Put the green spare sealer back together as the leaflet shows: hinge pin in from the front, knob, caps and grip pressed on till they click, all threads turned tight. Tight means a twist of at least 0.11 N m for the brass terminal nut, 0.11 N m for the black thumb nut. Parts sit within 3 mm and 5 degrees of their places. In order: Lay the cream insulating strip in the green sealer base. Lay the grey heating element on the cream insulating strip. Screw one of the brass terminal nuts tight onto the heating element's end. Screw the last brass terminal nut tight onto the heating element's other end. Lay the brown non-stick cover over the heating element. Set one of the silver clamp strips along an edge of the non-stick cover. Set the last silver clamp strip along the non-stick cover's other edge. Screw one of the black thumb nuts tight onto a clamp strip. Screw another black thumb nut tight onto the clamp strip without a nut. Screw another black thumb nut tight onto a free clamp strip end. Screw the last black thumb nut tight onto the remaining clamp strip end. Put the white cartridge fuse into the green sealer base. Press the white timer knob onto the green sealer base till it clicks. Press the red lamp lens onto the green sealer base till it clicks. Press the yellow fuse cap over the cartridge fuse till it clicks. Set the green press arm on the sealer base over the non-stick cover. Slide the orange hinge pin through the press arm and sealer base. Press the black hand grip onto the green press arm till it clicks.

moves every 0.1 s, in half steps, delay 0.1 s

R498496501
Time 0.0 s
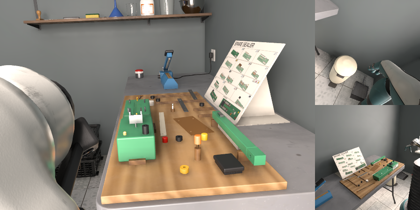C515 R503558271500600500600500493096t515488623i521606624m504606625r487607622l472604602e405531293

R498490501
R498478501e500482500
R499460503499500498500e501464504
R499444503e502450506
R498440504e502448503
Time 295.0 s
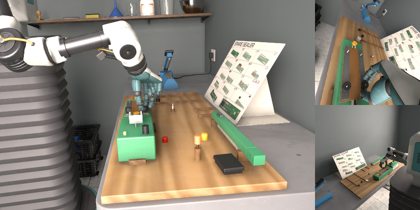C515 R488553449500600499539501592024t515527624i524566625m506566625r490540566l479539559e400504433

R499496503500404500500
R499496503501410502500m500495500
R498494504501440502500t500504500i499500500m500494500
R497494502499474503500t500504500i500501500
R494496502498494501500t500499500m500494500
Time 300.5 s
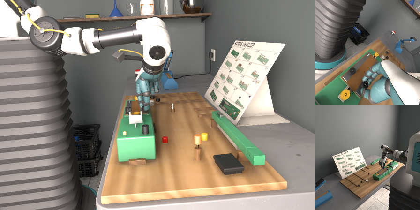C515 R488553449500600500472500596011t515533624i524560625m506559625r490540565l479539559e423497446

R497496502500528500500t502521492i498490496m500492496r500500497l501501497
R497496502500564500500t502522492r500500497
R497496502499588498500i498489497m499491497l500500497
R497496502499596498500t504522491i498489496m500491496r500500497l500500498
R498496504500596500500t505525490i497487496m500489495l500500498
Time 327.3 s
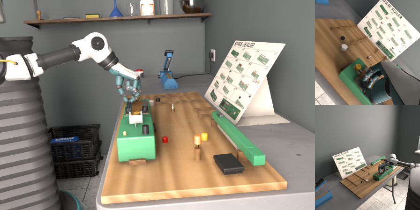C515 R473553476500600501598500521006t512535623i525559625m504553624r490541557l479541552e376517442

R500496507497622499500t509530487m501491495r500502499
R502496506497626499500
R503496508498626501500t506523491i498485494m501494497r500501500
R506496508500626500500t501508498i500495499m500498499r500499500
R506494508499606498500t499499500i500501500m499501500
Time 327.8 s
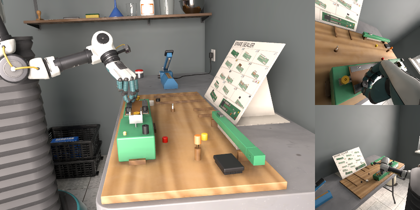C515 R472553476499600501566501425007t514534624i523560626m505552624r490543556l478542551e380520472

R505492507497528499500t499497500i500503500m499503500r500499500
R505492504498442501500t500495500i499505500m499504500
R502492503500392500500t502493500i500507500m500511500r500499504l501498502
R501492502502378499500t503494500i500504500m501512500l501498505
R498494501502376499500t502498501i501501500m502511500r500499507l500499504
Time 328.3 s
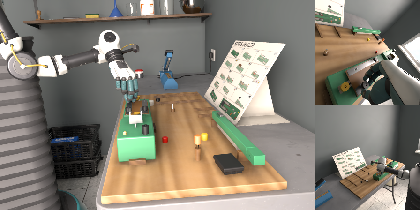C515 R473553476499600500564501423018t513529624i523565626m504559625r490542557l478541551e381519473

R497496499501374497500m502504500l500499503
R498498501501380497500t500502500m501499500r500499504l500500503
R498498501502386499500r500500502
R498496501503390501500m500498501r500500502l500500503
R498496501501392502500r500500502
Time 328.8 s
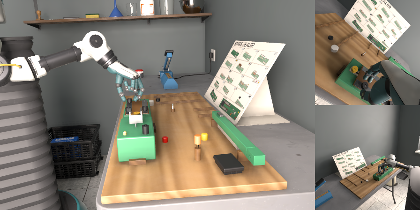C515 R473553476500600499599500517024t515527624i524566626m506567625r490540564l478539557e375518444

R498496501503400501500
R499496503503406501500
R499498503503408501500l501500501
R499502503501410502500
R500500500501408502500
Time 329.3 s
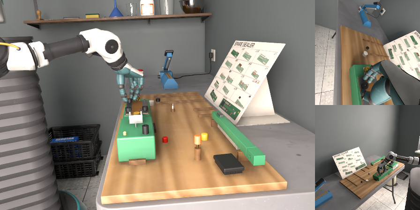C515 R473553476500600500550500587023t515528624i524566626m506566626r490540566l478539559e389506426

R500498500501406502500t500503501i500494500m500495500
R500496500500400500500m500494500
R499496503501402502500t500504500i500493499
R498494504501432502500t500506499i500493499m500494499
R497494502499470503500t500506499i500498499m500494499
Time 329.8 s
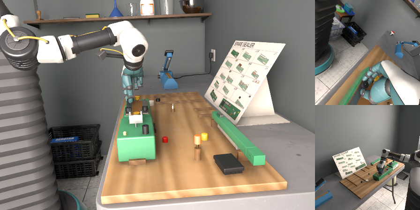C515 R474553476501600500470500595016t515530625i524562626m506561626r490540566l479539560e406503439

Rt500501500
Rm500498500
R497496499500500500500t501512497i499491498m500496498r500500499l500500499
Rt503523492i498486496m500491495r500500497l500500497
Rt504532486i497482494m499486492
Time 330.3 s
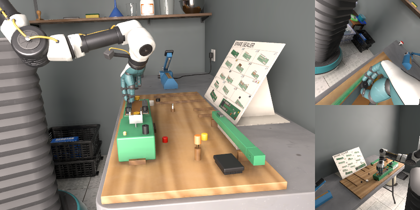C515 R474553476500600500458500591012t515532625i524561626m506557626r490540566l479539560e409503443

R497498499500520500500t504532485i496482493m499486492r500500497
R497498499500558500500i496482493m499485493r500500497l501500498
R496496501499588498500t505531486i495481493m500486493r500500497l501501498
R496496501500598500500i495481492r500500497l501501498
R494496502500596500500i495480492r500500497l500500498
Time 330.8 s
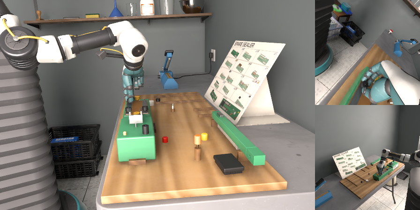C515 R474553476500600500482500598007t513535624i525560626m505555624r490540562l479539556e402504434

R495496503500592500500
R493496505500590500500t508530487r500501497l500500498
R493496505502590499500
R495496506499594498500t511530486i495482492l500501498
R495496506499600498500
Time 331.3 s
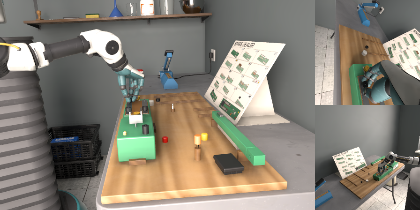C515 R474553476499600500565500576006t510535624i525558626m506554624r491540558l479540553e386508427

R496496505500604500500r499501499l500501499
R497496507500608500500
R497496507498614501500t512531486r499501499l500501499
R498496508497620499500
R500496507497624499500
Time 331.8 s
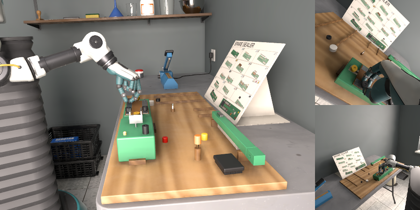C515 R473553475499600501600501495006t511535624i525558626m506554624r490542557l478541551e374520451

R501496509498626501500i495481492r500502499
R503496508500624500500t507520493i496488496m499493497r500501500
R506496508500622500500t501503499i499498499m500499499r500499500
R505494507497588499500t500498500i500502500m500502500r500499500
R505492507498500501500t500497500i501504500m501504500
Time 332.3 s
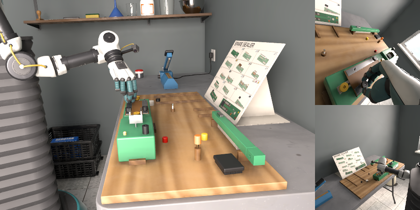C515 R473553476500600501543501410008t512534624i525559626m506555624r490542556l478542551e385518476

R503492505500422500500t502493500i500508500m500508500r500500502l500499501
R501492502500384500500t504493500m500509500r500500504l500499503
R498494501499376498500t504496500i499504500m500508500r500499507l501497504
R497496502499374498500m500504500r500499506l501498505
R497496502502376499500t501501500m500500501r500500504l500499504
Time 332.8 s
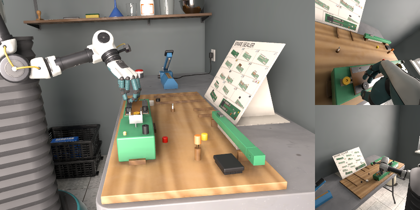C515 R473553476499600500583501444025t514526624i525567626m506566625r490541560l478540553e378521467

R498496501502380499500i499499499m500499500r500500502l500500502
R498496501502386499500m500499500r500500502l500500502
R498498501502392499500
R498498501503396501500r500500502l501500502
R498496501501402502500
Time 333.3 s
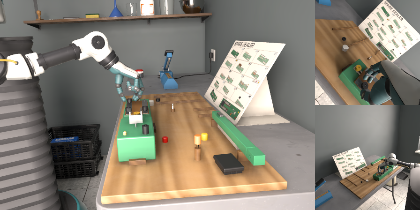C515 R473553476500600499591500541024t515527624i524566625m506566625r490541565l478539558e378515436

R500496500500406500500
R500500500501408502500l500500501
R501502502503410501500
R501498502503408501500
R498498501501404502500t500504500i500497500m500495500
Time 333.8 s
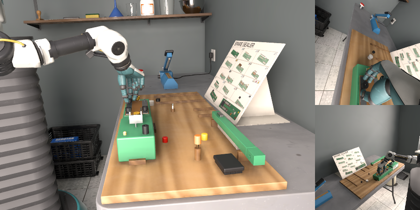C515 R473553476500600499532500595024t515527624i524566625m506566625r490541566l479539559e393505427

R499496503501398502500
R499496503501408502500i500497500
R499494503501444502500t500503500i500496500m500495500
Rt500503500m500495500
R494496499498496501500t500503500i500496500m500495500
